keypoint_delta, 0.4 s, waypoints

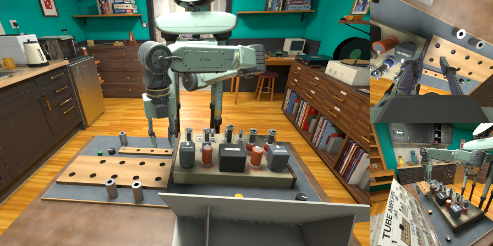R -73 331 497, 0 100 2, -96 1 -28, 40. Base. Camera 514, -1 48 88, 100 2 0

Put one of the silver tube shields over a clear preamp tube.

R422570428499500500500499496 B500500500
